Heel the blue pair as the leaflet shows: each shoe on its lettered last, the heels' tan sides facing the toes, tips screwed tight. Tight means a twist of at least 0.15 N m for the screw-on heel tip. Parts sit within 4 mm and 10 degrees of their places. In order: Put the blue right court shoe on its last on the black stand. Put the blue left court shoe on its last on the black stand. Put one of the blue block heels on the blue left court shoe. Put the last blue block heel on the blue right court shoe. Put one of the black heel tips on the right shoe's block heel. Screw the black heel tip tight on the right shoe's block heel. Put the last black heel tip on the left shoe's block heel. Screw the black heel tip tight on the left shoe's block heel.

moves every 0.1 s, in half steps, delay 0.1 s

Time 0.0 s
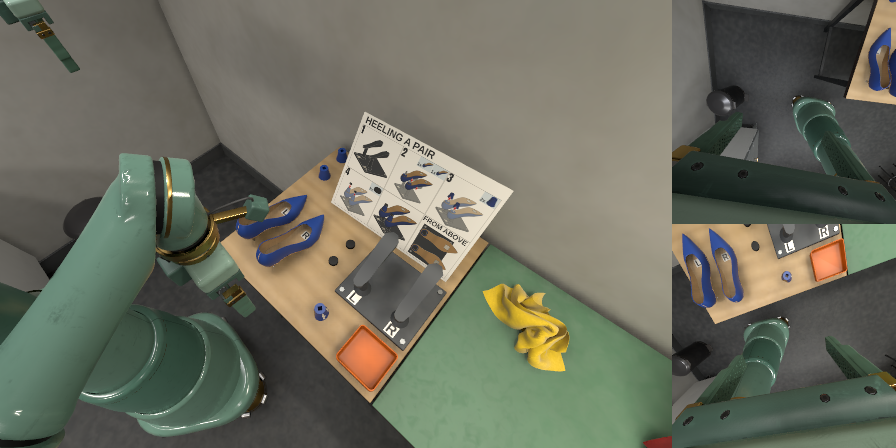C558 R456614293500600499566500425110e427563228 L351596417500600499566500425110e283526396

hold
B502497502
B507489506
B514479511
L508498497 B520470516
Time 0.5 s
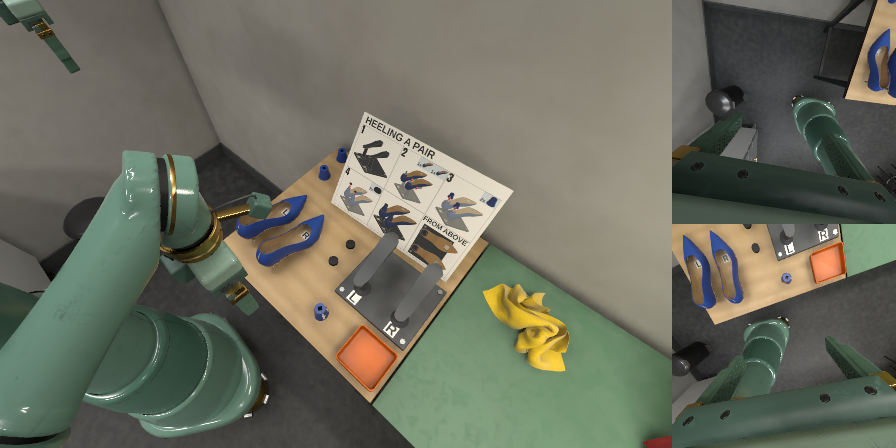C558 R458613294500600499567499426110e430563228 L351596417500600499567499426110e285526395

B524465519
B527461521
B527461521
B525464520
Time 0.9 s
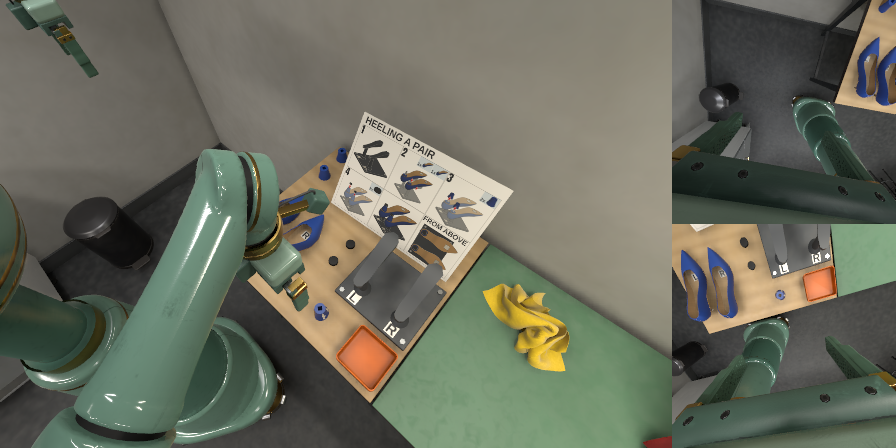C558 R478614295499600499571500430110e450563228 L364596411500600499571500430110e296526387

B520470516
B514479511
B507489506
hold
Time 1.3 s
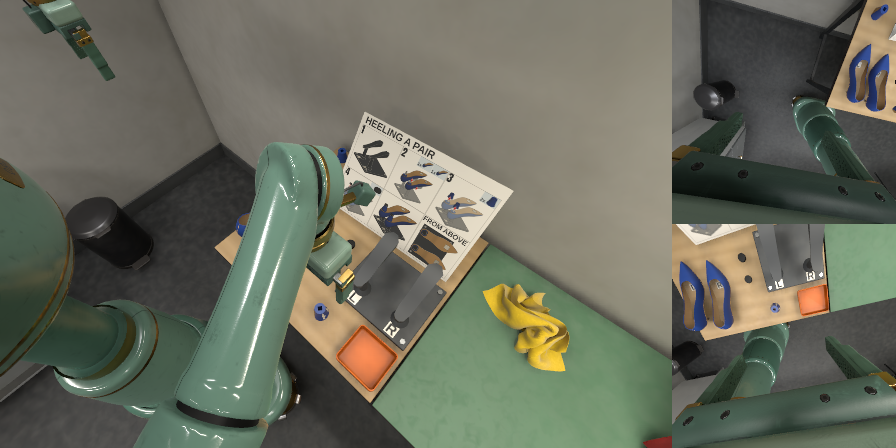C558 R491614297499600499574500433110e467563229 L372596408499600499574500433110e306526381

hold
hold
hold
hold
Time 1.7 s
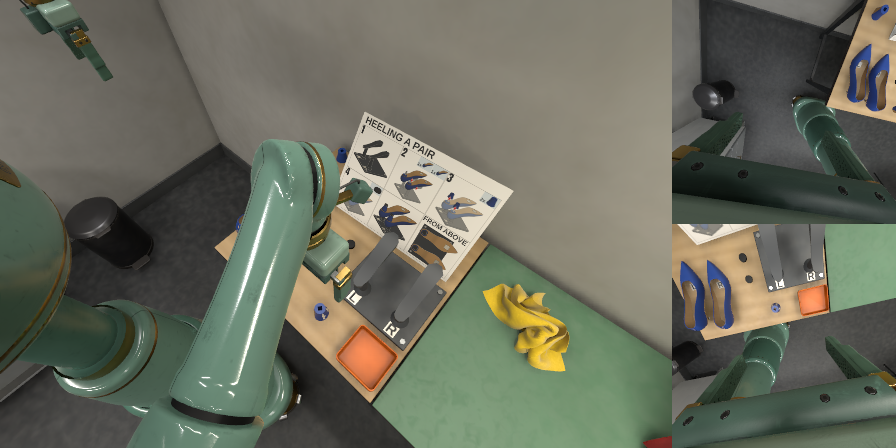C558 R489614297500600499574500433110e468563229 L370596408500600499574499433110e306526380

hold
R498498499
hold
hold
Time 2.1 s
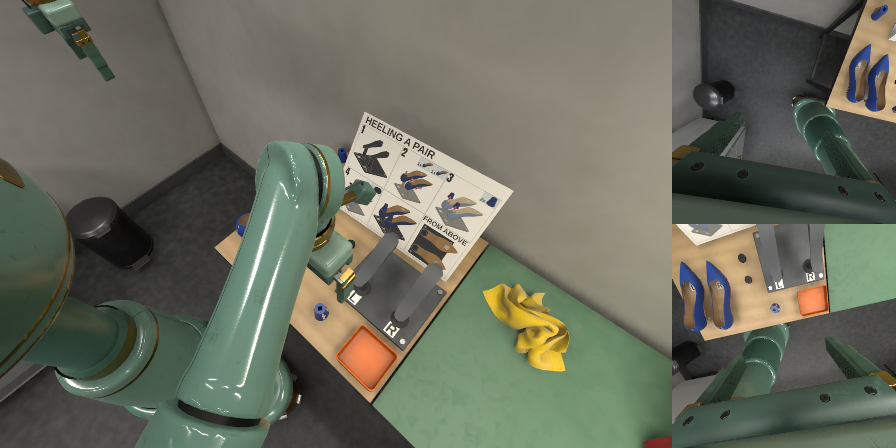C558 R490614297500600499574500433110e468563229 L371596408500600499574500433110e306526380

hold
hold
hold
hold
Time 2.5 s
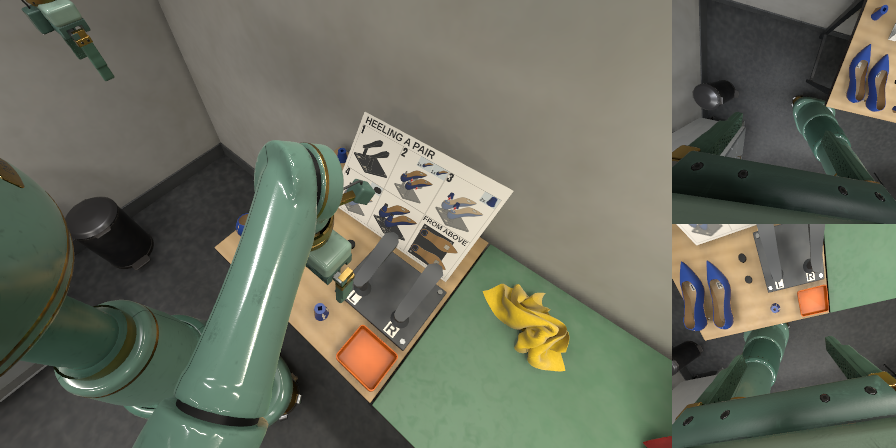C558 R490614297500600499574500433110e468563229 L371596408500600499574500433110e306526380

Re503508499 L498498499e498504504
Le496506503
R500498500e504516500 Le495508504
Re504516502 Le497506505
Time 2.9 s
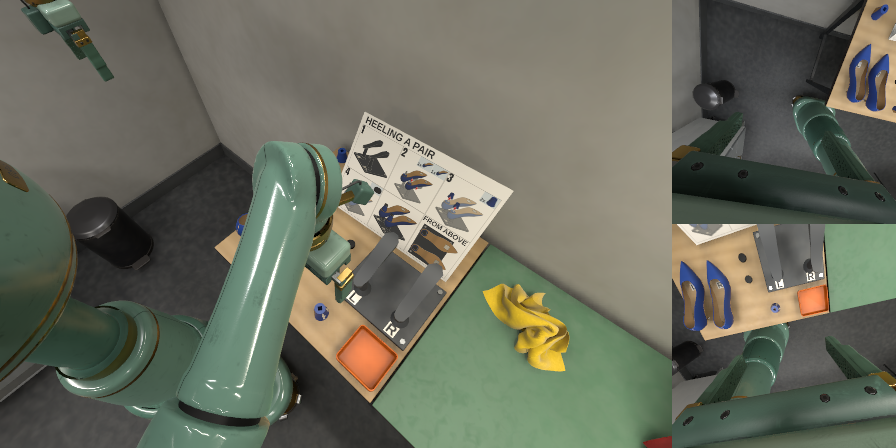C558 R490614297500600499574500433110e469564229 L371596408500600499574500433110e306527380

Re504518500 Le497508505
Re506520501 Le497510505
R500498500e508524502 Le495512504
Re511524501 Le495512504
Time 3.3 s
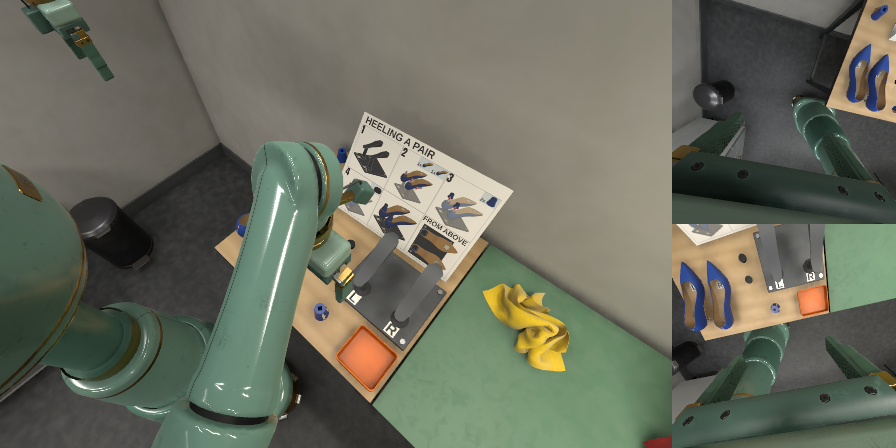C558 R490614297500600499574500433110e470568229 L371596408500600499574500433110e305529381

Re512526502 Le496514507
Re515526501 Le496514507
Re520526501 Le496516507
Re524526502 Le496518507
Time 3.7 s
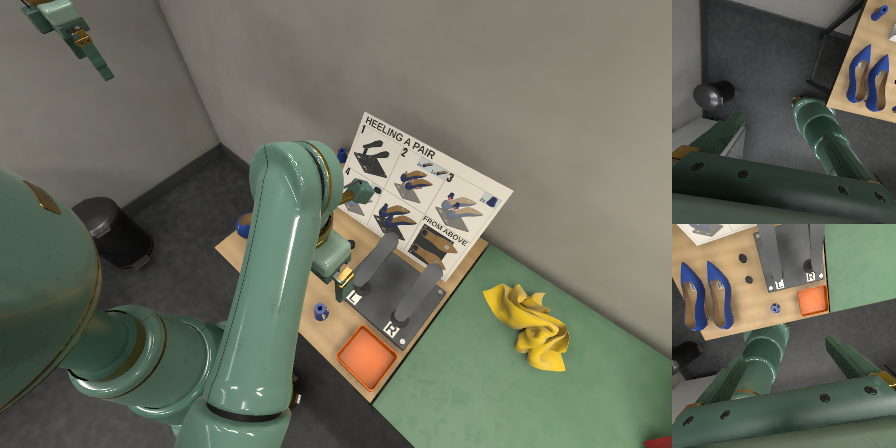C558 R490613297500600499574500433110e472574229 L371596408500600499574500433110e304532383

Re529524502 L498498499e497520505
Re532520499 Le497520505
Re537516499 Le497520505
Re539514498 Le499520506
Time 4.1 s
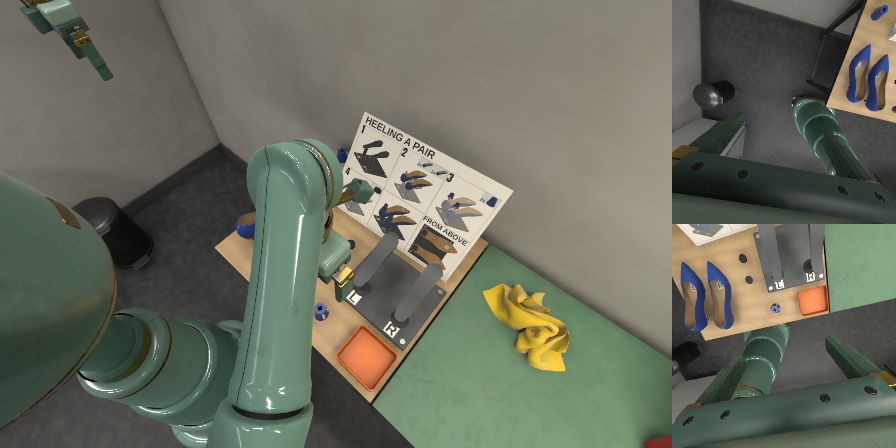C558 R490613297500600499574500433110e478579229 L371596408500600499574500433110e303536384

Re541512499 Le499522506
Re541510499 Le499522506
Re543508500 Le500524504
Re543506500 Le500526504
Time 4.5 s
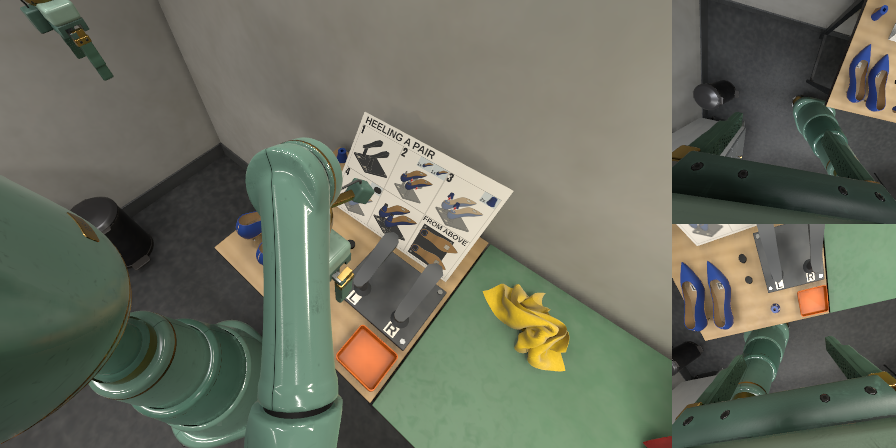C558 R490613297500600499574499433110e486581229 L371595408500600499574500433110e303540385

R499498497e540504501 Le500526504
Re538504502 Le500526504
R498500499e537504504 Le502528505
Re536504505 Le502528505
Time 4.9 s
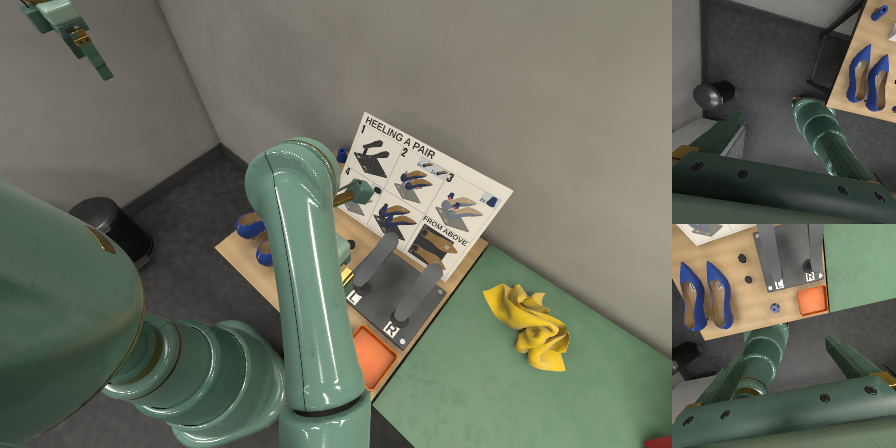C558 R490613297500600499574500433110e495583230 L371595409500600499574500433110e303545386

Re534502505 Le502530505
Re531502505 L498500499e503530504
Re528504506 Le504530505
Re526504507 Le505530507
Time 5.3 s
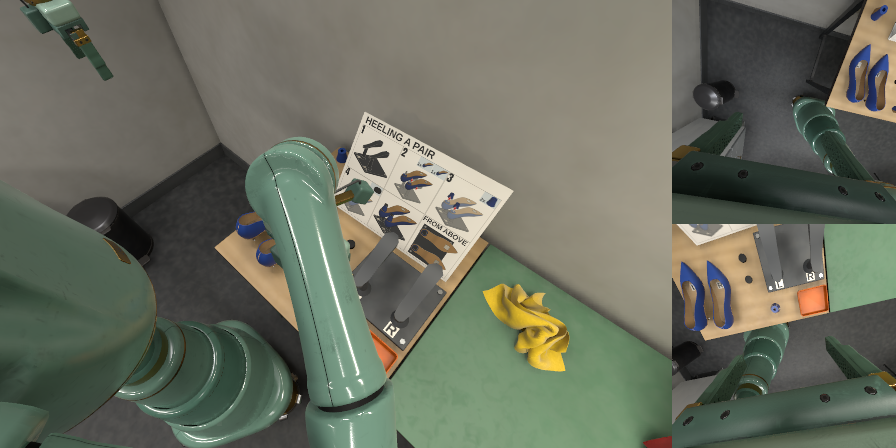C558 R490613297500600499574500433110e502583231 L371595408500600499574500433110e303551387

Re524504506 Le505532507
R500500500e522504505 Le505532507
Re521504507 Le507530508
Re521504507 L501502498e507530508
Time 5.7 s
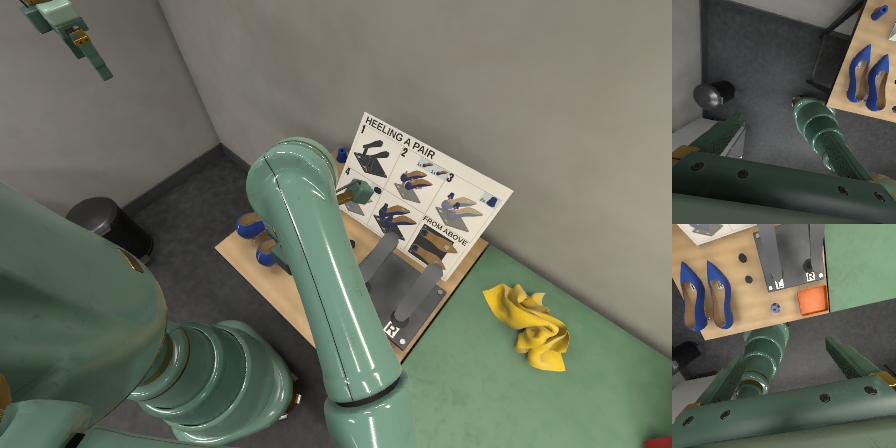C558 R490613297500600499574500433110e507584232 L371595408500600499574499433110e304558388

Re520506506 Le507530508
R499500497e517506507 Le507530508
Re517506507 L498500499e509530509
R500500500e516504509 Le509528509
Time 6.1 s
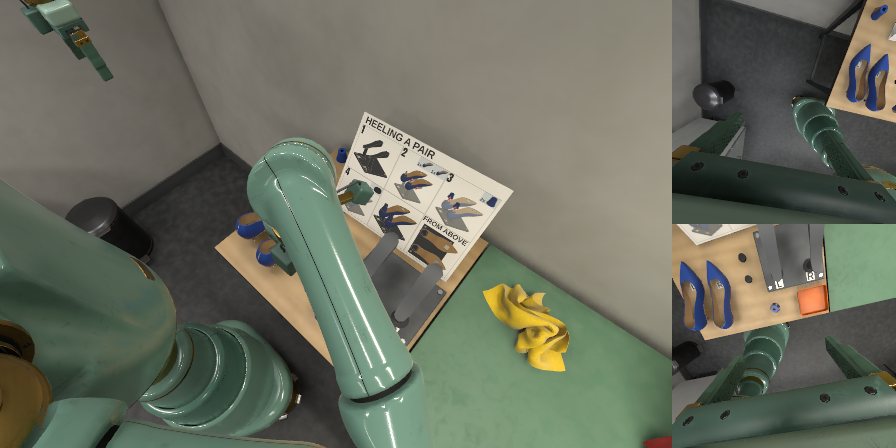C558 R490613297500600499574500433110e511585234 L371596408500600499574499433110e305564389

Re512504507 Le508522506
Re509504505 Le506518506
R501502498e507504504 L500502500e506516506
Re507504504 Le504514505
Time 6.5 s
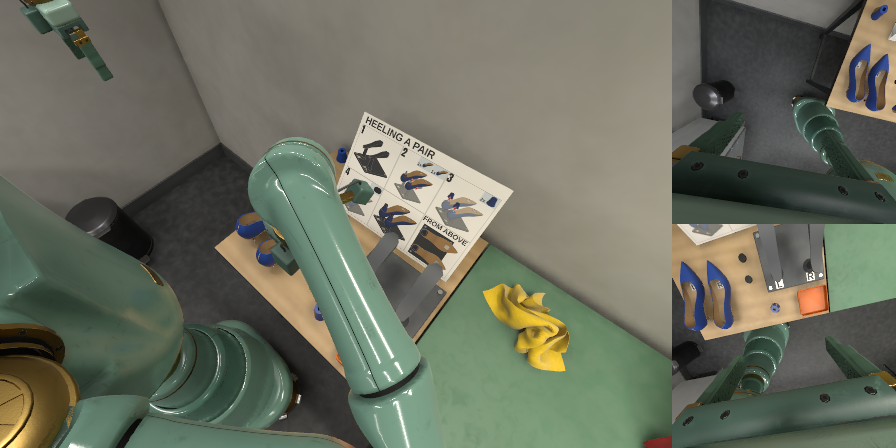C558 R490613297500600499574500433110e514586235 L371596408500600499574500433110e307569391

hold
Re505502503 Le504508502
hold
R498502499 L499502497
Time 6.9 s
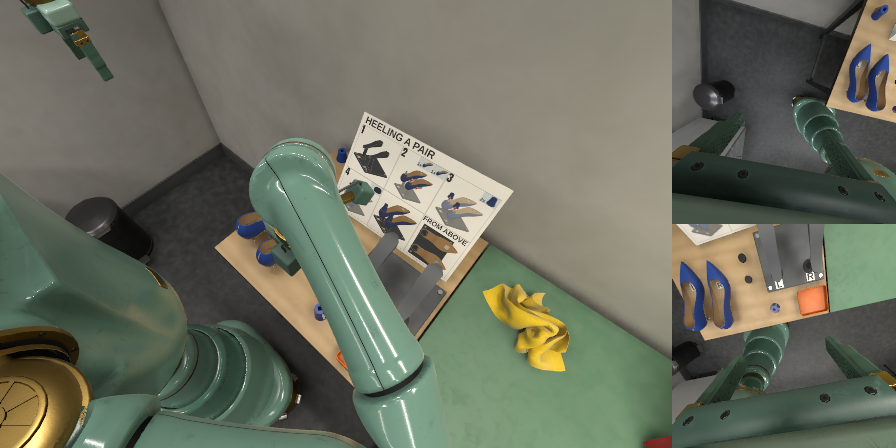C558 R490614297500600499574500433110e515586236 L371596409500600499574500433110e308571392

hold
hold
L500500500
hold
hold
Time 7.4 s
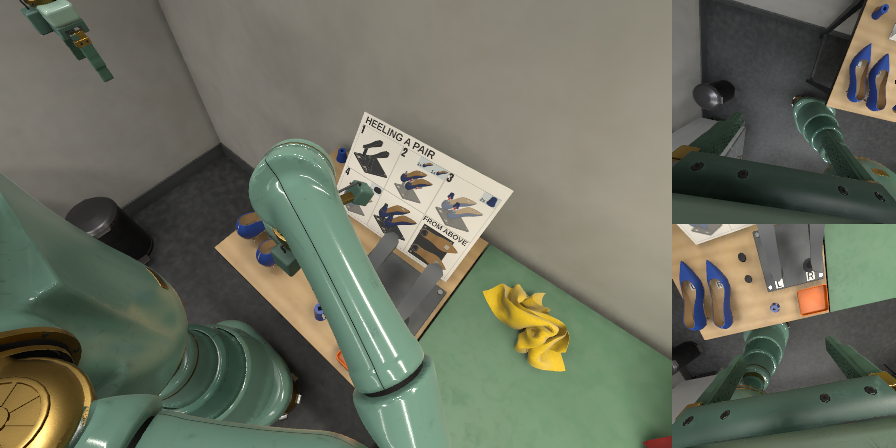C558 R490614297499600499574500433110e516586236 L371596408500600499574500433110e308571392

hold
Re502500501 Le500500500
R500506500e505492496 L500506500
R500516500e507484490 L500516500e496508498
R500526500e508488489 L500526500e495514497
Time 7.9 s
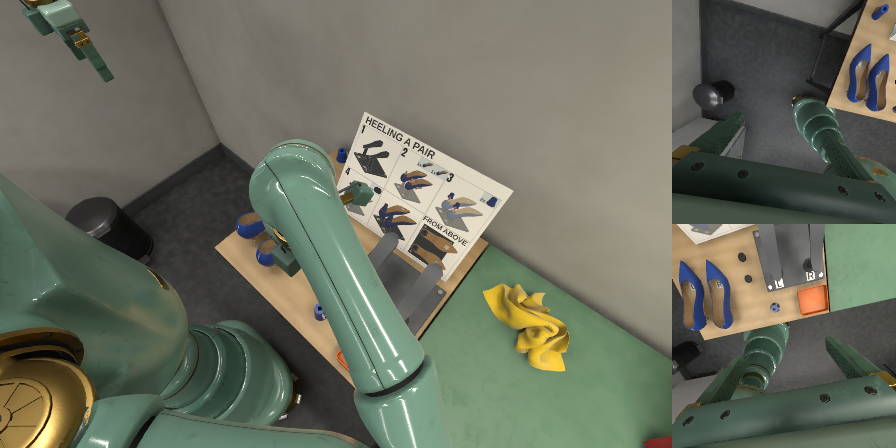C558 R490614297500600499574500433110e516586236 L371596408500600499574500433110e308572392

R500534500e507500490 L498534499e496526500
R500542500e506514492 L500544500e497536501
R500550500500498500500e506522494 L500552500e497540501
R500554500e505528496 L500554500e496542500
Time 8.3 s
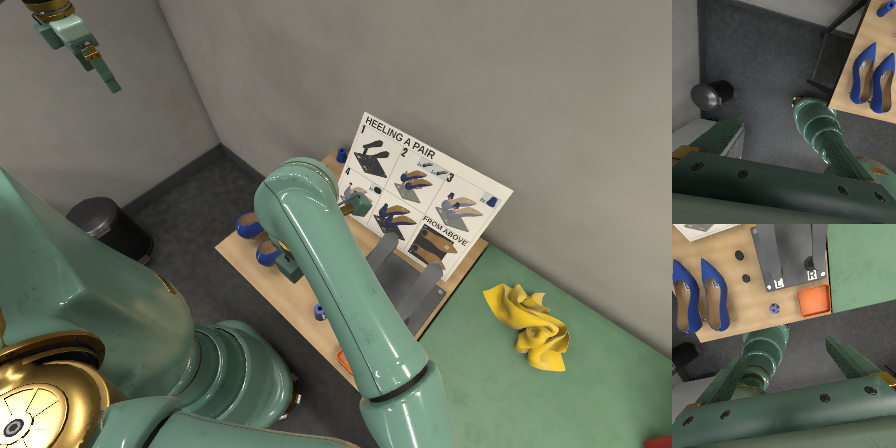C558 R490622297500600499574500433110e518586234 L371604409500600499574500433110e307577392

R500546500e505528498 L500546500e497538501
R501544498e505530498 L500544500e499538502
R499544497e507534499 L500544500e501542503
R500544500e506534501 L500544500e501544503
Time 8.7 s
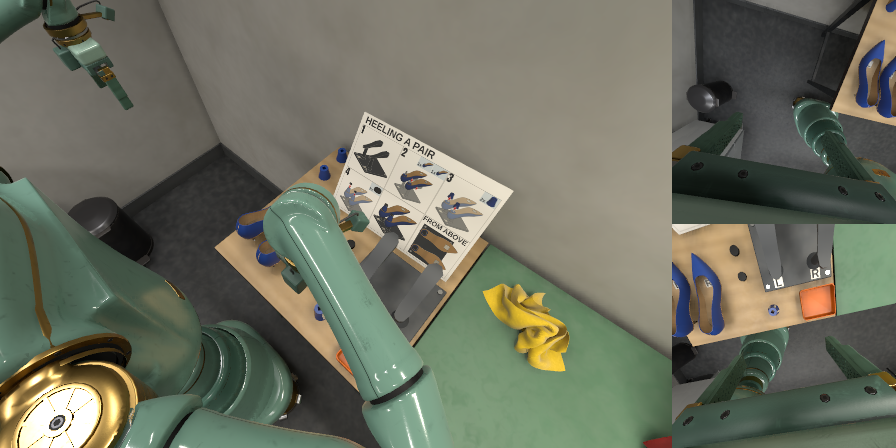C558 R490632297500600499574500433110e519592233 L371615409500600499574500433110e306586392

R500544500e506534501 L500544500e501542503
R500544500e506536501 L498546499499500502500e499542502
R498542499499500502500e507536504 L498542499e501540503
R500542500e507536504 L500540500e499542502
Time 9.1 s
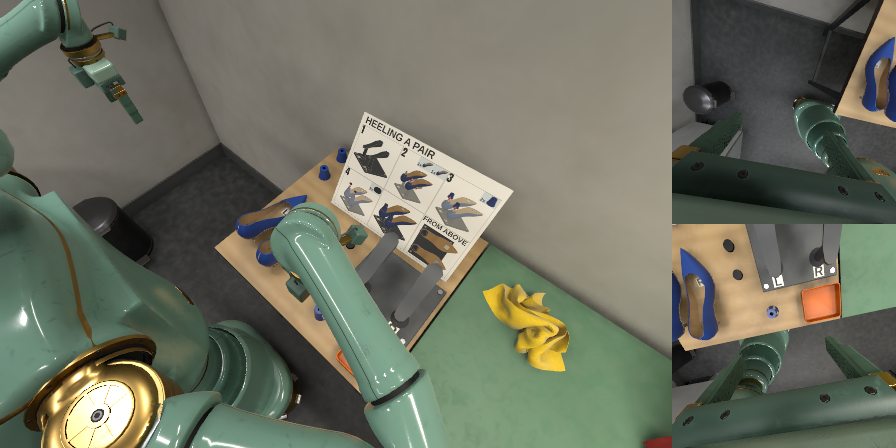C558 R490642297500600499574500433110e520600233 L371624409499600499574500433110e306595392

R500544500e508538502 L500542500e499542502
R500544500e508536502 L500544500e499542502
R498542499e508538502 L501544498e499544502
R499544497e507540504 L499544497e497544501
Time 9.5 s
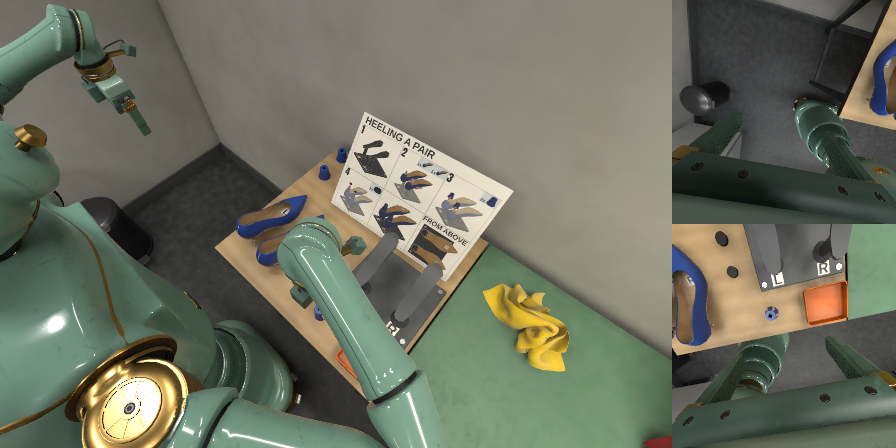C558 R490652298499600499574500433110e522607234 L371634409499600499574500433110e306604392

R501544498e508540502 L498546499e497542501
R500544500e509538505 L500544500e497540501
R500542500e509538505 L500542500e498538499
R500542500e509538505 L498538499e496536498
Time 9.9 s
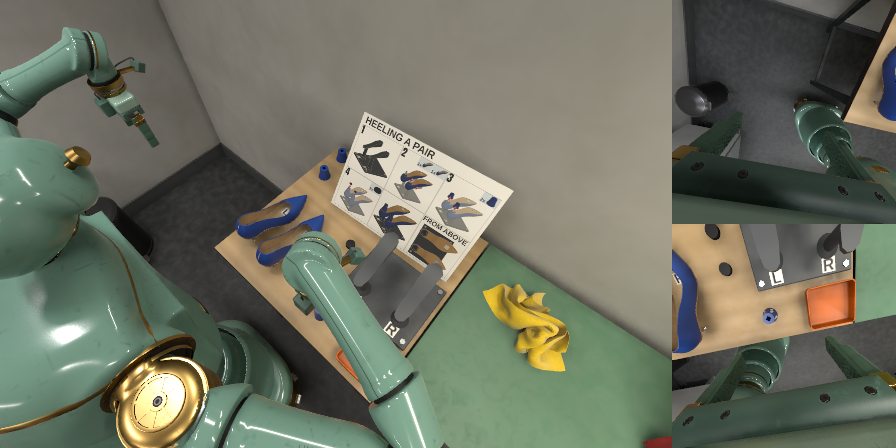C558 R490661297499600499574500433110e523616234 L371643409499600499574500433110e306613393

R502544501497500501500e510540507 L498538499e496534498
R503544504496500503500e510540510 L499534497e496530498
R504538505e510538510 L499528497e497526496
R504528502499500502500e509534509 L499520497e498524499
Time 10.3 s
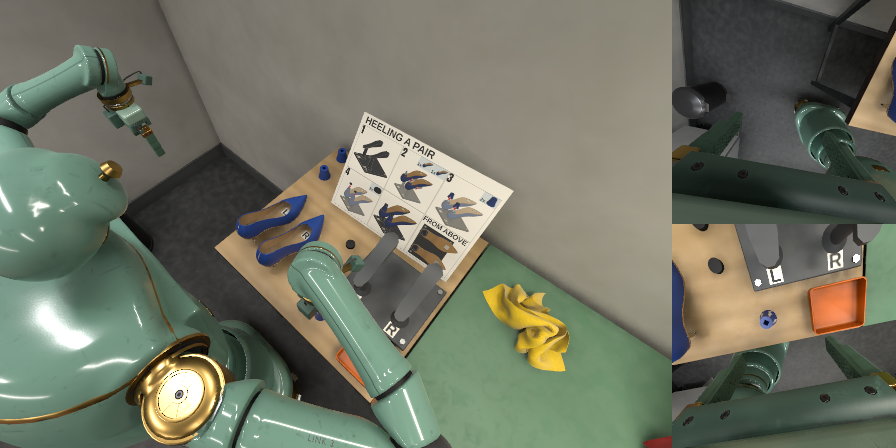C558 R490670298498600497574500433110e525624236 L371651409499600499574500433110e305620392

R502516501 L498510499501500498500e497512496
L498502499501500498500e497502496
Le499494497
hold
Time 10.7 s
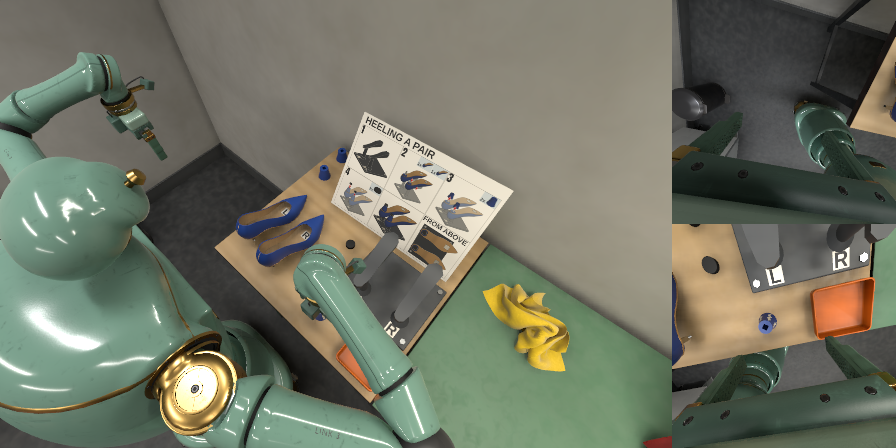C558 R491674299497600497574500433110e527629237 L371654409500600499574499433110e305623392

hold
R500500500
L507502495500500500495
L518502487
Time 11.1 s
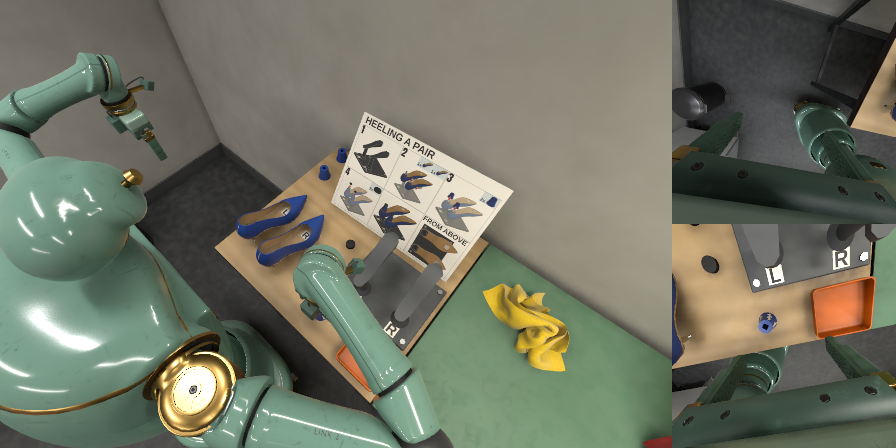C558 R491674298497600497574500433110e526629237 L371654408500600499574500433110e304622392

L526504482
L528506481
Re502500501 L532506479500500500496e529516527
L546506470e540506535
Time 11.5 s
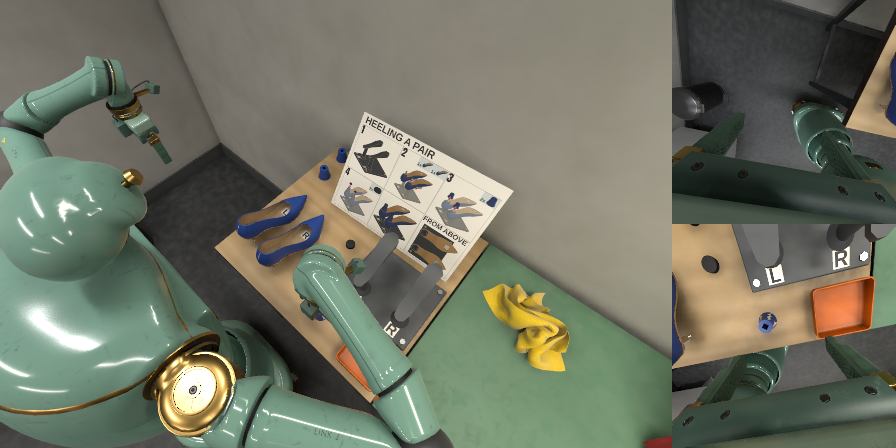C558 R491674298497600497574500433110e526629237 L375655406500600499574500433105e309626396

L558506463501500498500e551502541
L565510455501500498495e560506544
L578512449e580498550
L588512443499500497495e596488549
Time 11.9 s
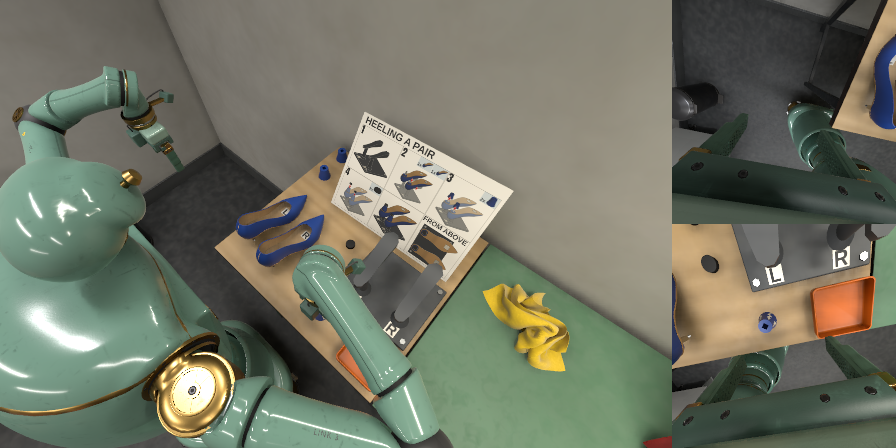C558 R491674298497600497574500433110e526629237 L387657398500600500574500433096e320627404

L592512438
L593514436499500497495
L595516437
L595518437499500497495
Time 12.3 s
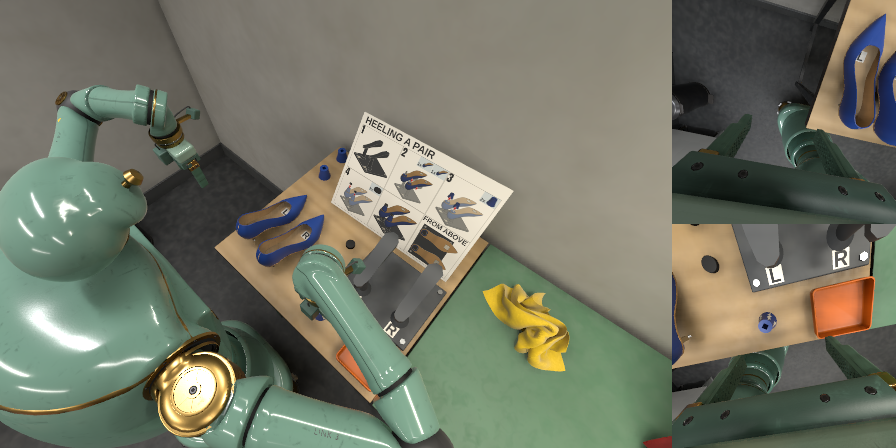C558 R491674298497600497574500433110e526629237 L406659385500600501574501433086e343625414

L593522436e628512507
L592524438e624520496
L592526438e618522488
L592528438498500495500e615524476
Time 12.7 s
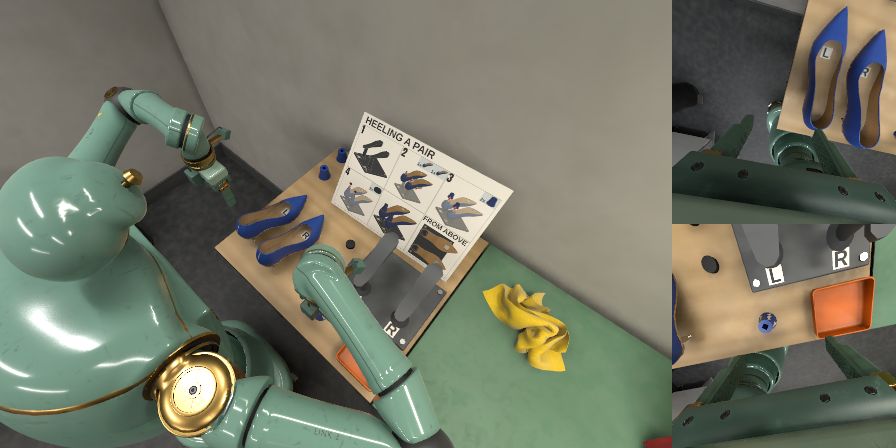C558 R491674298497600497574500433110e526628237 L425664372500600501574501433081e370626416

L591530440e605526470
L592532438e603528460
L591536440499500497500e597532454
L586536442e586536451
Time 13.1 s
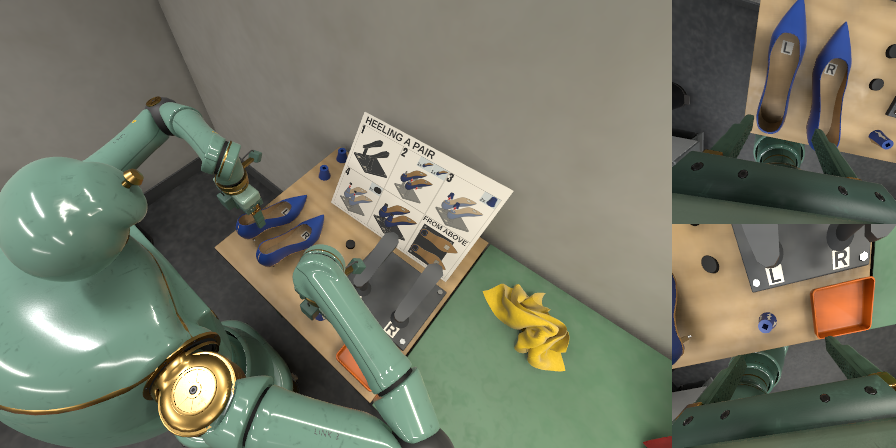C558 R491674298497600497574500433110e526629237 L445670360501600501574500433081e394630409

L574532451e568534455
L557524462e550528461
L529514479
hold
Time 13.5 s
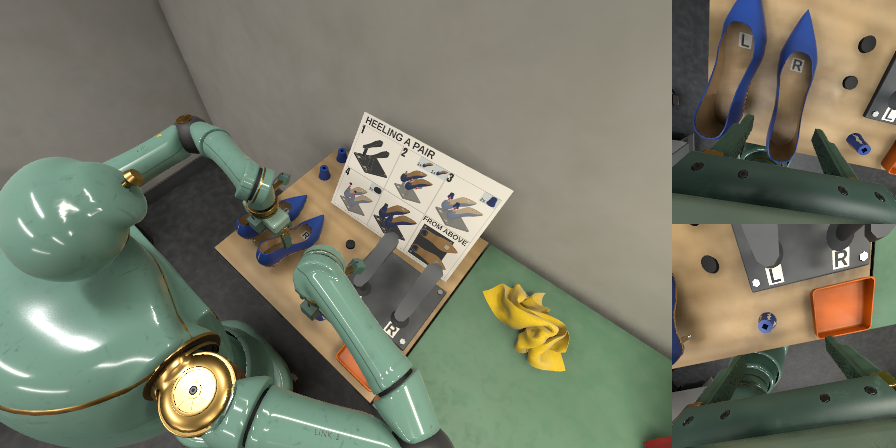C558 R491674298497600497574500433110e526629237 L459677350501600502574501433081e410635399

L500500500
hold
L500508500
L497534505500502500500
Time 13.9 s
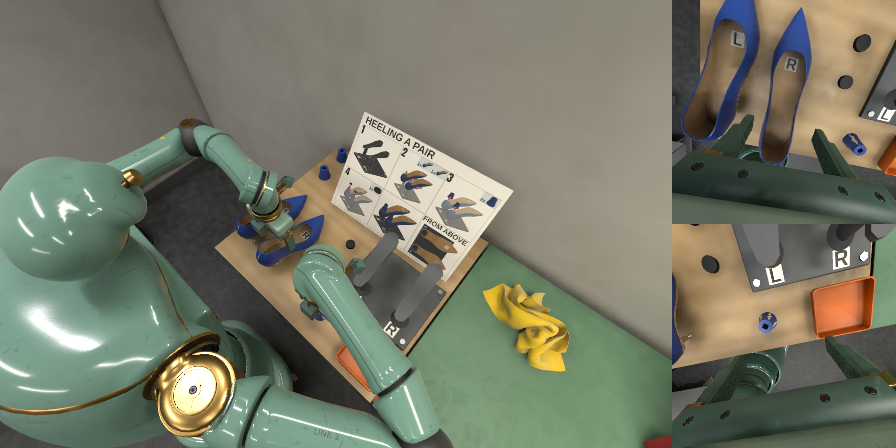C558 R491674298497600497574500433110e526629237 L461678348502600501574500433081e411636399

L494560506
L495570504e487564495
L499562502e489560492
L499546502e490544493
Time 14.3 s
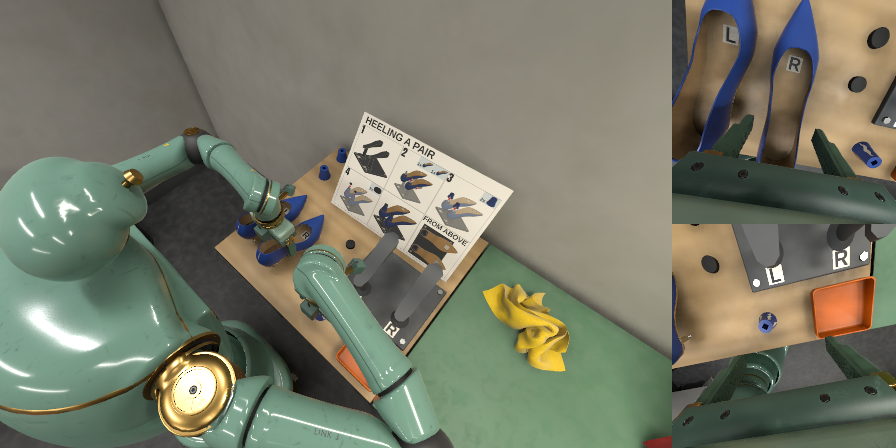C558 R491674298497600497574500433110e526629237 L461688349502600501574500432081e408645399

L500530500
hold
L498502499
L498500499500500500460
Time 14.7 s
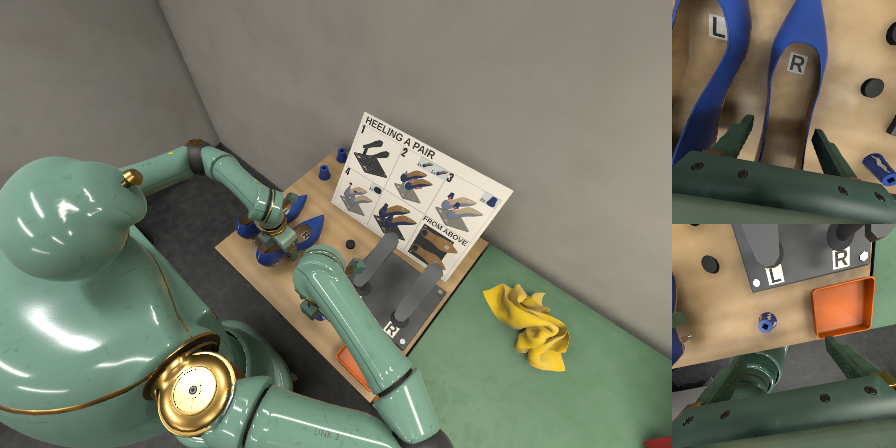C558 R491674298497600497574500433110e526629237 L461696350502600501574500433081e407652397

L498500499500500500460
L500500500500500500460
L499500502500500500490
L499500502502500501490
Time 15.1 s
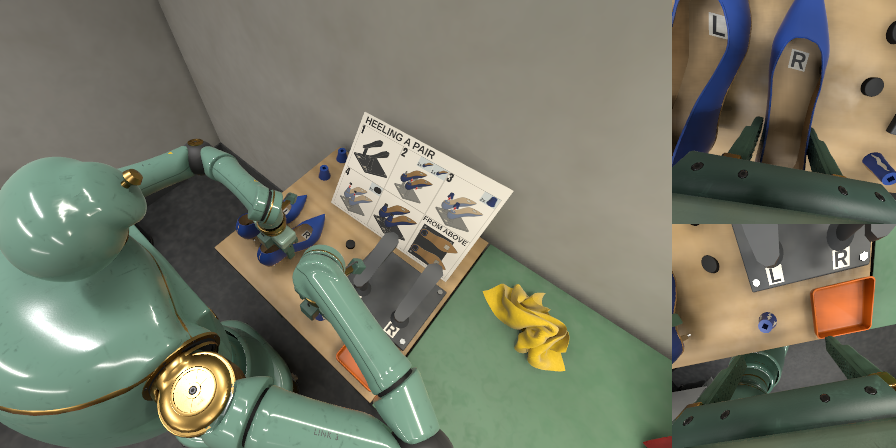C558 R491674298497600497574500433110e526629237 L461695349502600501574499433057e407652397

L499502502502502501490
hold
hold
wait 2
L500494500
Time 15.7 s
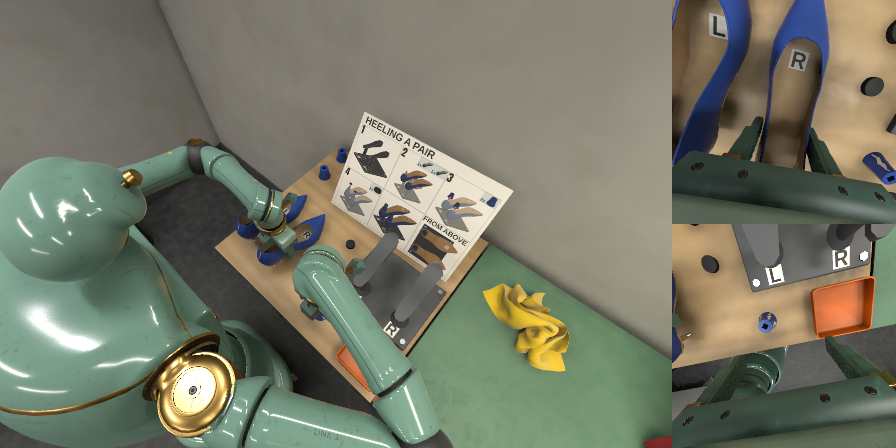C558 R491674298497600497574500433110e526629237 L461695349502600501574499432057e407652397

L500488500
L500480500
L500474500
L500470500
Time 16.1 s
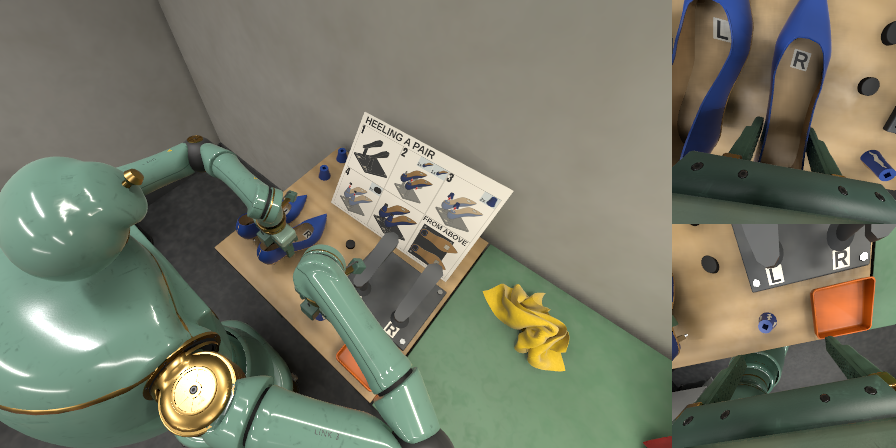C558 R491674298497600497574500433110e526629237 L461693349501600502573500432056e408649398

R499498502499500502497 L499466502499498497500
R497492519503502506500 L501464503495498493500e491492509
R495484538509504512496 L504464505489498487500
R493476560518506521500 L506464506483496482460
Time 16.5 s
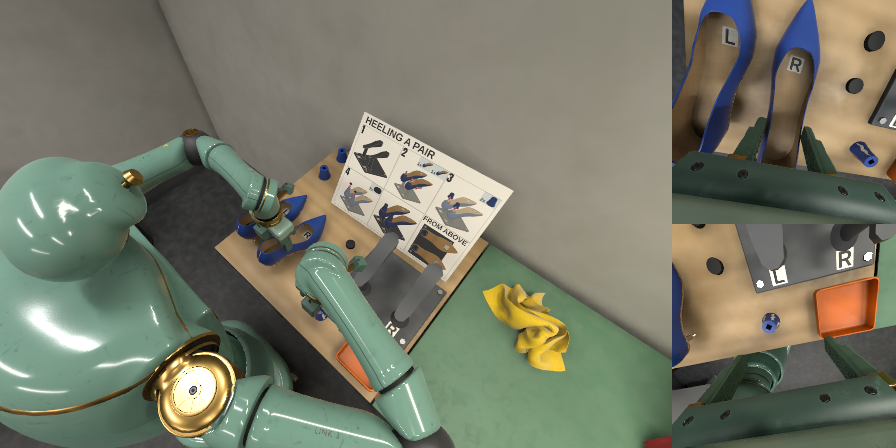C558 R491674300495600498574502433107e527629238 L461686350504600500574497433049e407645399

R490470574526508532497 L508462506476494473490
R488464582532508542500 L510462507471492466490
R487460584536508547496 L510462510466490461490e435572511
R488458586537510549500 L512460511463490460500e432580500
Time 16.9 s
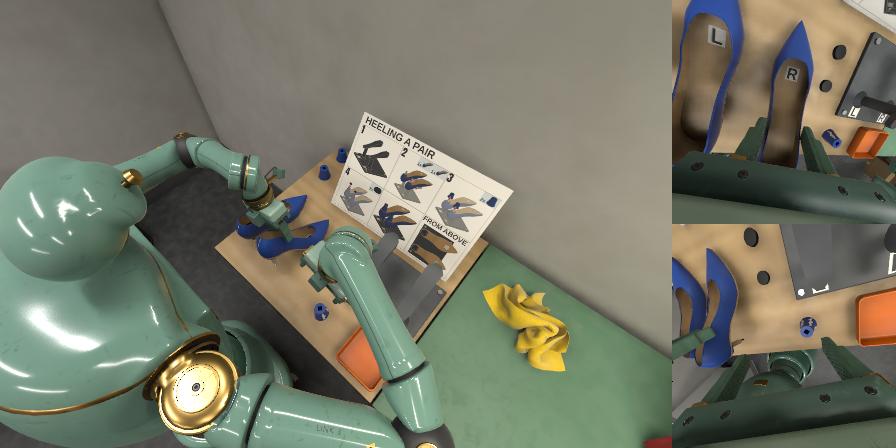C558 R489667317470594518565534432096e527631240 L463678351526595481573467440048e398652403

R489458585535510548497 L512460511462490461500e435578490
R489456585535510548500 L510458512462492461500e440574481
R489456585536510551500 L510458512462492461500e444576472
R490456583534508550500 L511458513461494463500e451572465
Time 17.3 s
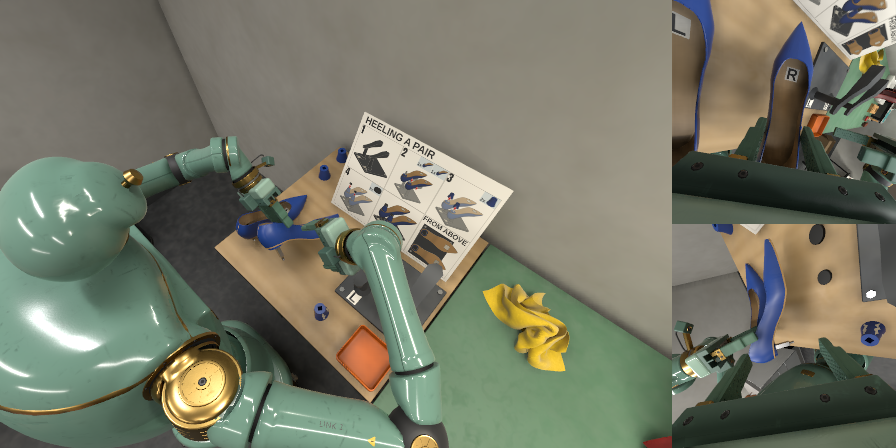C558 R487658335443570542542570441093e527638242 L466669354553574459562433459048e384668402

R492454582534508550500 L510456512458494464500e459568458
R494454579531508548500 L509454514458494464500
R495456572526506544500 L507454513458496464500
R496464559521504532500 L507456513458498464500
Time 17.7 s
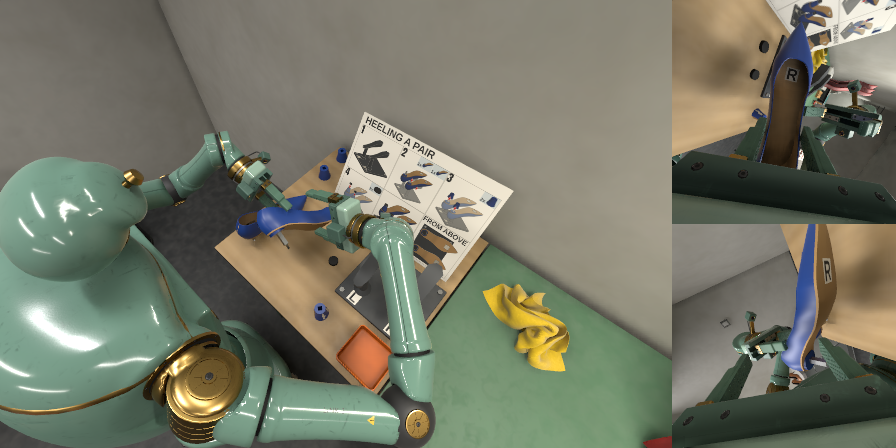C558 R486649352427535558511590458093e526648250 L468659357571543444542411485048e375682394

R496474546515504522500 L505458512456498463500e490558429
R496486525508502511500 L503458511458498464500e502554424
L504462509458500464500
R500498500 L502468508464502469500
